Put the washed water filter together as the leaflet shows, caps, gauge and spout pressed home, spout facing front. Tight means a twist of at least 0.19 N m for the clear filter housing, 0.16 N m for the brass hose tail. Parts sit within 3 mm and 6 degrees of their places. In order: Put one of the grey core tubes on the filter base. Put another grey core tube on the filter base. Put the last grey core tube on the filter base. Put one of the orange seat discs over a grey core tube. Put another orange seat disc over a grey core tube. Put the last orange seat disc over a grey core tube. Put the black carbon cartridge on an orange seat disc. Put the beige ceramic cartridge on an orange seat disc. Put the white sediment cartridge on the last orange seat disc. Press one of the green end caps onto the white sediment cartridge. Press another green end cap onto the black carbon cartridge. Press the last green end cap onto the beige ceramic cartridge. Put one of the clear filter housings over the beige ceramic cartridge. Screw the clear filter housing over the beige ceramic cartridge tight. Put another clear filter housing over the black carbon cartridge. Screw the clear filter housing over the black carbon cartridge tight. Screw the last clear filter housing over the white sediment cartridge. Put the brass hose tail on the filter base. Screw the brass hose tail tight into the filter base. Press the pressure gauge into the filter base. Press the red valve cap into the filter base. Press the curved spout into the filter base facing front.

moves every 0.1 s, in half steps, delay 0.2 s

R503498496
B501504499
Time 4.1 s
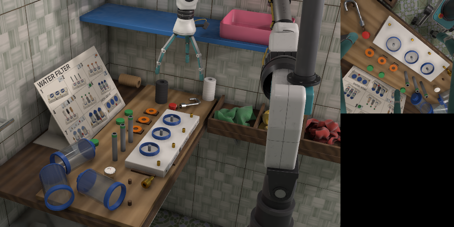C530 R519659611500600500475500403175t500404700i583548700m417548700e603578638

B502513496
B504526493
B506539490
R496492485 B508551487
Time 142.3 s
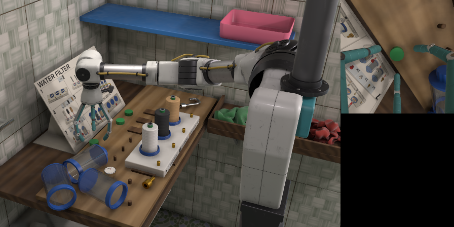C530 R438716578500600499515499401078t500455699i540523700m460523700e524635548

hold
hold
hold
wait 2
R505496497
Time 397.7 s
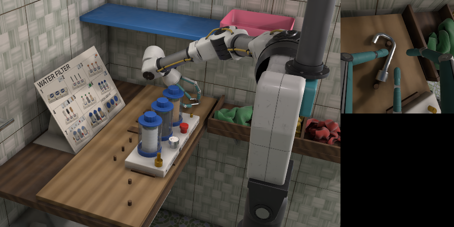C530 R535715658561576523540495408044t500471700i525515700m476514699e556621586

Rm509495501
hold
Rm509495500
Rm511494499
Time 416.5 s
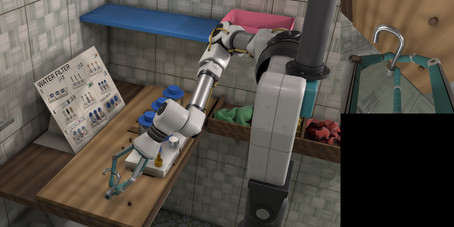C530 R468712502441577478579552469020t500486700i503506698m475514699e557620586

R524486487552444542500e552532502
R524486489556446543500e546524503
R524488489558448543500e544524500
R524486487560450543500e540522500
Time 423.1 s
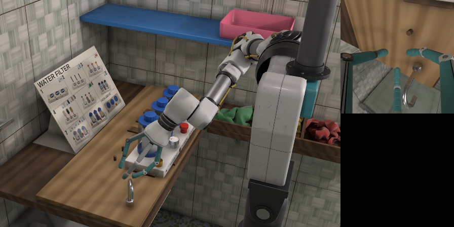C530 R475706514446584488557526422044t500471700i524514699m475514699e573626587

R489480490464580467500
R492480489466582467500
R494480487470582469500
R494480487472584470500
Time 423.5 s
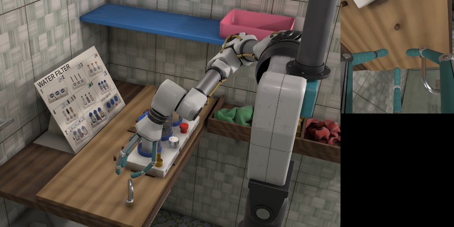C530 R473704513459591491517498401044t500471700i524514699m475514699e564628586

R494482485474584470500e451504487
R494482485476586470500
R494482485480586471500
R496482485484588471500
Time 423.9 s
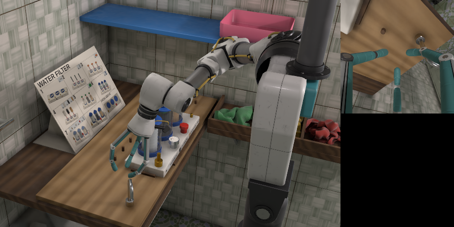C530 R473701511472596493466483407044t500471700i524514699m475514699e555629583

R498484484486588472500
R498484484490590472500
R498484484492590473500e449496478
R498484484496590473500e447490478
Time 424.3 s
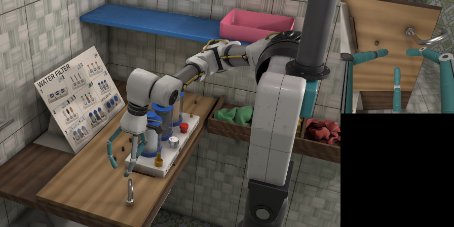C530 R473699509485599495422485439044t500471700i524514699m475514699e546632579

R498484484498590473500
R498486484502590474500
R498486484504590474500
R500486484507590477500
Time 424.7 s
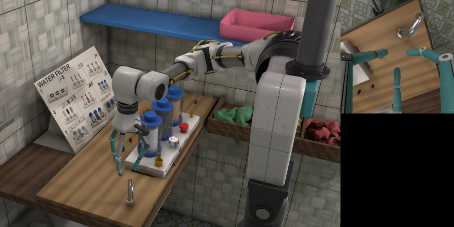C530 R474697507499600498401499487044t500471700i524514699m475514699e537631574

R501486482511588477500e455490475
R504482474513582480500e450464483
R507476467513570482500e450452485
R515472456508548487500e457452488
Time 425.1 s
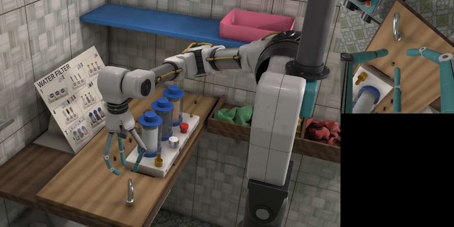C530 R475695504513599500408512538044t500471700i524514699m475514699e529630569

R521470451e467456491
R518478460502508498500e480468497
hold
hold
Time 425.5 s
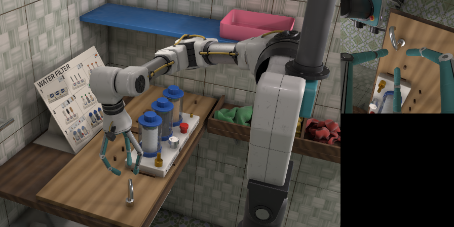C530 R478690497518598501419514557044t500471700i524514699m475514699e522622567

R503498496
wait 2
R503516494506494503500t500506499i496498500m504498500
R505538495512490504500i492495500
R505566493512490504500t500505500i497498501m504498500
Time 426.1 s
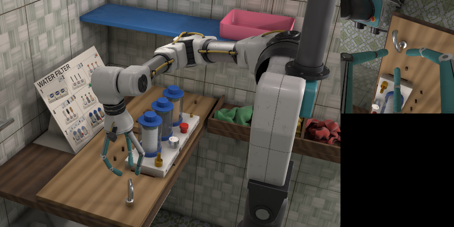C530 R478690496518598501419514557044t500471700i524514699m476514699e522622567

R503584494t500504500i497498500m504498500
R502594498t500504500i498499500m504498500
R502596498t500501500m502499500
R502584498t500506499i491495498m507495498
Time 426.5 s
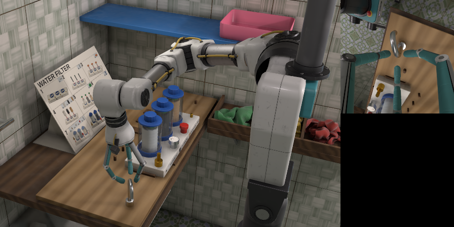C530 R478701496516598507416510553030t500479699i519511699m481511699e521628564

R500566498t500501500i499499500m502499500
R500538498t500507498i493496497m508495497
R500516498t500498501i504502501m497502501
hold
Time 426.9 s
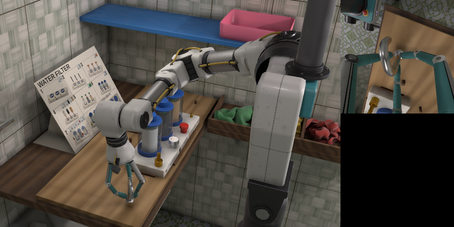C530 R478715496516598507416510553020t500483699i513508698m486508699e523634562

hold
Rm499501501
hold
Rt500506500i496498500m504498500
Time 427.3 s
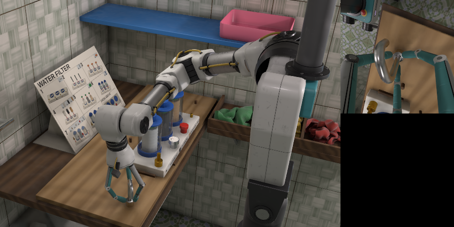C530 R478717496516598507416510553025t500481700i516509699m484510700e523635562

Rm504497500
Rt500506500m504497500
Rt500506500i496498500m504497500
Rt500506500m505497500
Rt500506500i496498500m505498500
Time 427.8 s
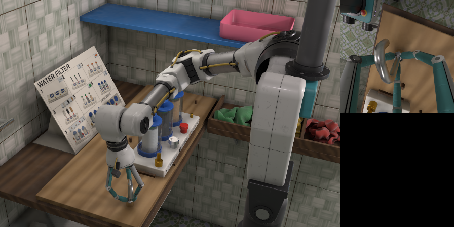C530 R478717496516598507416510553012t500489700i512507699m488506700e523635562

Rt500502499i499499500m503499499
Rt500507497i492495497m509495496
Rt500513494i485491493m516490492
Rt500516493i481489491m520488490
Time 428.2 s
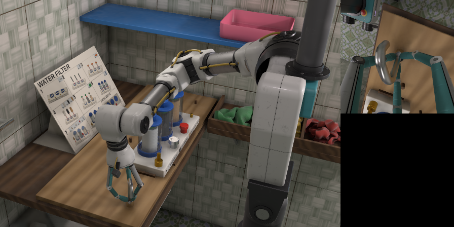C530 R478716496516598507416510553009t500491700i511506700m490506700e523635562

R500484498i482490492m519489491
R500458498e495474509
R503422507500496500500
R511392520500492500500t500511496i486492494m516490493
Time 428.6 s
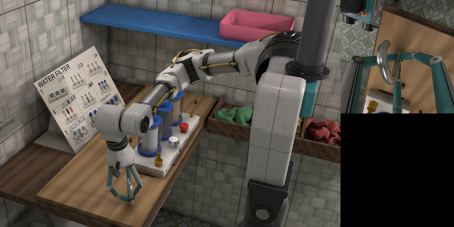C530 R478715496516599507416510553006t500493699i509505698m491506699e523634563

R522376542498484500500t500510497i487493495m514491494
R533376565498478498500t500511496i485492494m516489493
R542384587498474498500t500513495i483491493m518488492
R548396602500472498500t500514494m519488491
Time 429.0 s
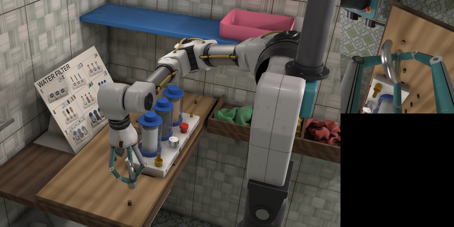C530 R481696502515599507412510547006t500493699i509505699m491506699e526623570

R553408611500472498500
R556418617500472498500t500514495i482491493
R557428621500472498500e618440562
R558436626498472498500
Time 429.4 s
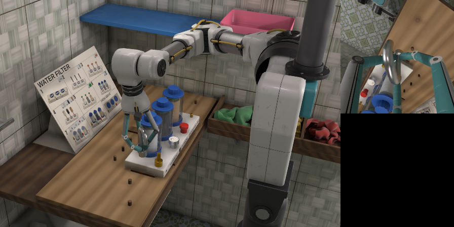C530 R489680521514599509406510532006t500493699i509506699m491506699e541612582

R560444628501470496500
R562452630501470496500
R564460633501470496500
R564466633500472498500
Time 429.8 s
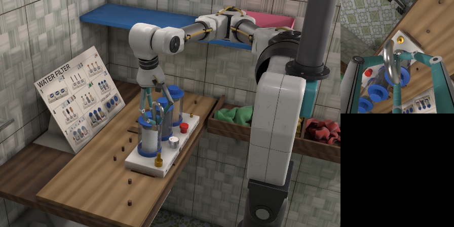C530 R499670544513599511402511515006t500493699i509506699m491506699e563604590

R563474635500472498500
R563482635500472498500
R563490637500470498500
R565498639500470498500
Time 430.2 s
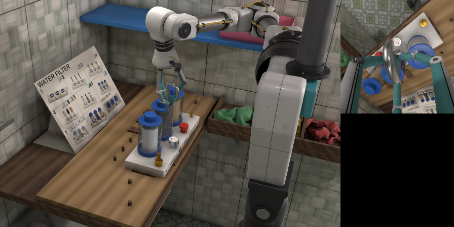C530 R510666567512599512401512498006t500493699i509506699m491506699e586600592

R565510637500470498500
R563520637502470498500
R562534632502470498500
R558548628502470498500
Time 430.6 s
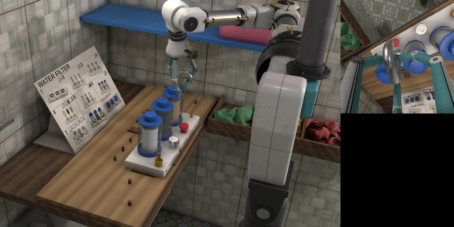C530 R520667591511599513403513481006t500493699i509506699m491506699e604597590

R554568617502472498500
R547588606502472498500
R538608584502474498500
R527622563502480498500
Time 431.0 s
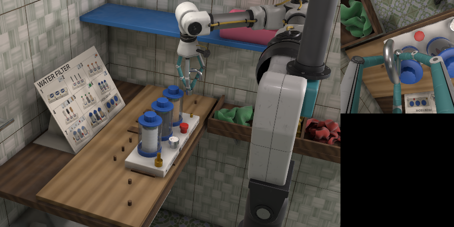C530 R529678612510598515407514465006t500493699i509506699m491506699e613596587

R517614539502488500500
R509592523
R504560511
R503534505
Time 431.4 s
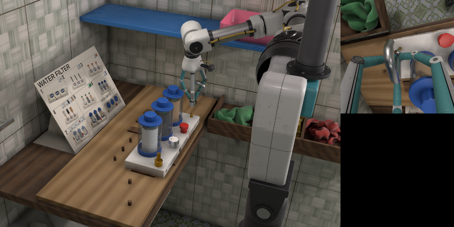C530 R533698622509598516411515457006t500493699i509506699m491505699e612598588

R502516500
hold
hold
Rt500513496i481491492
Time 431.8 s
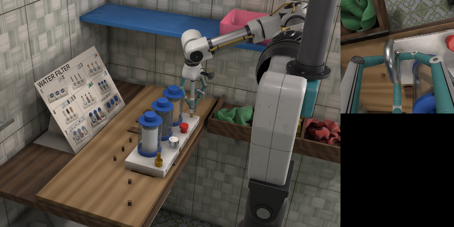C530 R533703623508598516411515457006t500493699i509506699m491505699e611599588

hold
hold
hold
R499498494500498500500
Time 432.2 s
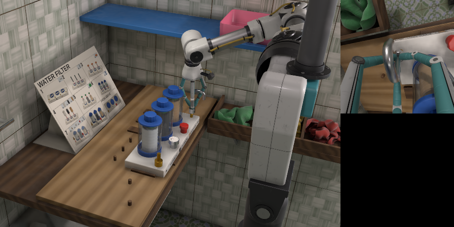C530 R533703623508598516411515457006t500493699i509506699m490505699e611599588

hold
R497502493
R499506496
R501508496
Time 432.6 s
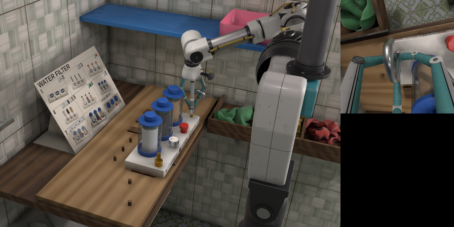C530 R533703623508598516411515456006t500493699i509506699m490505699e610599588

R503508496
R503508496
R500508498
R500508498
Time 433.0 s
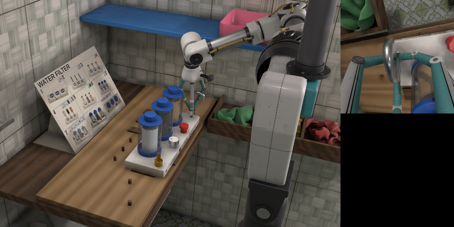C530 R533705622508598516411515456006t500493699i509506699m490505699e610599588

R500508498
R502508498t500513495i482491492m520489491
R502508500
hold
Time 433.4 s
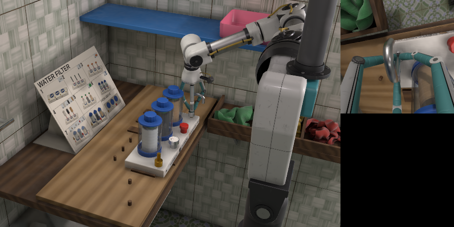C530 R533707623508598516411515456006t500493699i509506699m490505699e609600588

hold
hold
hold
R502504498t500512495i483491493m520490491
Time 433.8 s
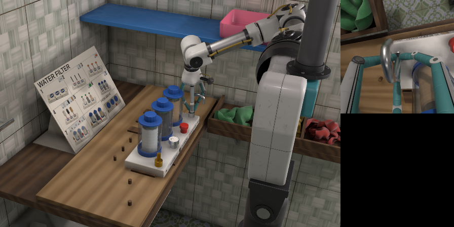C530 R533708623508598516411515456006t500493699i509506698m490505699e609600588

R502510498i485492494m519491492
R502514498t500511496m518492492
R502516498t500511496i486494495m517492493
R502516498i487495495
Rt500511496m516493494
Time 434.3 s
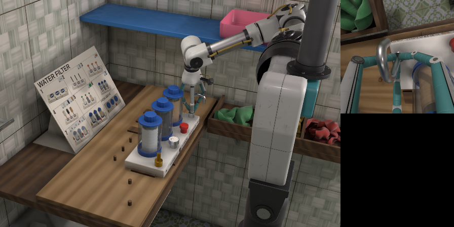C530 R533709623508598517411515456006t500492699i509505698m490505699e609600589

Rt500510496i488495496
hold
Rm516494494
hold
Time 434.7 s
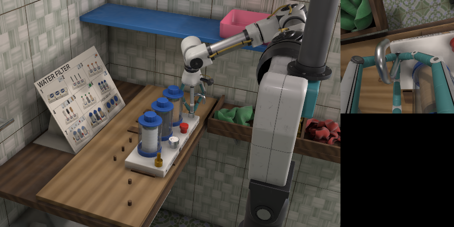C530 R533709623508598517411515456006t500492699i509505697m490504699e609601589

R503516496
R503520496
R503524496t500511496i488493496m514493495
R503528496
R503530496
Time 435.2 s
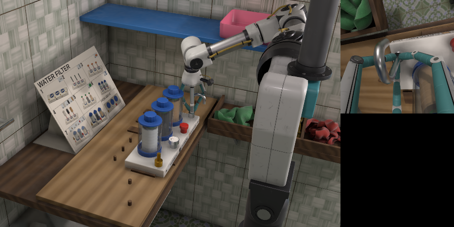C530 R533709623508598517411515456007t500491699i510505698m490504698e608601589

R502534498
R504536499
R504540499
R504544499
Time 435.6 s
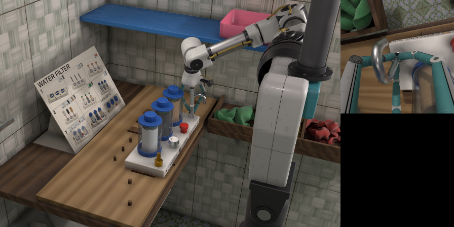C530 R533710623507598518411515456007t500490699i509504697m490503698e608601589

R504546499
R497504504500500500500
hold
hold
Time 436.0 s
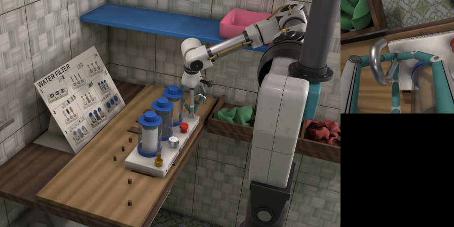C530 R533710623507598518411515456008t500488699i509502695m489501697e608601589

hold
hold
hold
R498498500
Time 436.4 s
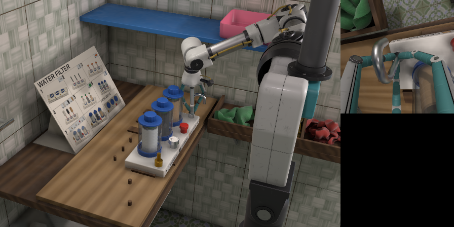C530 R533709623507598518411514456008t500490699i510503697m491503698e608601589

hold
hold
hold
hold
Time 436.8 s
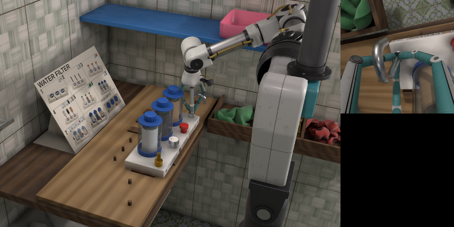C530 R533709623507598518411515456007t500490699i511504698m491503698e609601589

R500498498
hold
hold
hold
R500496498
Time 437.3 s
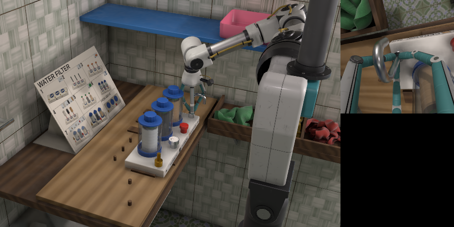C530 R533709623507598518411515456007t500491699i510504698m491504698e609600589

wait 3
R498504500t500508498i490495497m511495496
R496510499500502500500t500503499i497498499m504498499
R498512500t500499500i500501500m499500500
R498506500500500500500i500501500m498501500
R500482500t500499499i501502500m498502500
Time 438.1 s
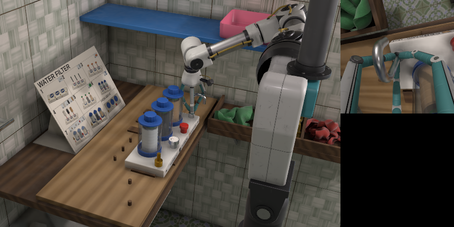C530 R532709623507598518411514457009t500489700i512503697m491503698e608601589

R500454500t500499499i502503501m498502500
R500420500t500494500i504505501m495504501
R501398496t500488501i511508502m490507501
R503388494t500484500i515510501m487509500
